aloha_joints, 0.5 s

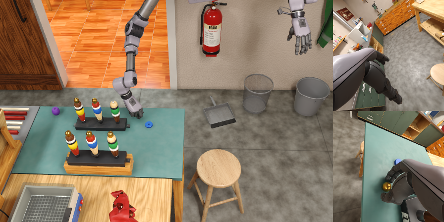R joints -9 36 71 64 -53 -65, 305 -498 20, -16 -13 -98, 75 64 -20, 40, tips 15 19 124, 23 74 126, 5 74 125, -11 40 66, -27 38 59. L joints 4 74 125 -122 71 -144, 418 341 433, 0 0 -100, -100 0 0, 96, tips 15 12 123, 26 -105 124, 5 -106 125, -16 -106 122, -40 -102 103. Torso joints 801. Base. Camera 1669 -508 1482, -67 10 -73, 19 98 -5
[0.062, 1.295, 2.185, -2.130, 1.245, -2.517, 1.00, 0.015, 0.012, 0.123, 0.026, -0.105, 0.124, 0.005, -0.106, 0.125, -0.016, -0.106, 0.122, -0.040, -0.102, 0.103, -0.158, 0.623, 1.247, 1.125, -0.923, -1.137, 0.42, 0.015, 0.019, 0.124, 0.023, 0.074, 0.126, 0.005, 0.074, 0.125, -0.011, 0.040, 0.066, -0.027, 0.038, 0.059, 0.801, 0.000, 0.000, 0.000]

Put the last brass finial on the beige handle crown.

[0.062, 1.295, 2.185, -2.130, 1.245, -2.517, 1.00, 0.015, 0.012, 0.123, 0.026, -0.105, 0.124, 0.005, -0.106, 0.125, -0.016, -0.106, 0.122, -0.040, -0.102, 0.103, -0.158, 0.623, 1.247, 1.124, -0.923, -1.137, 0.24, 0.015, 0.025, 0.124, 0.021, 0.063, 0.126, 0.005, 0.064, 0.126, -0.012, 0.040, 0.066, -0.027, 0.037, 0.059, 0.801, 0.000, 0.000, 0.000]
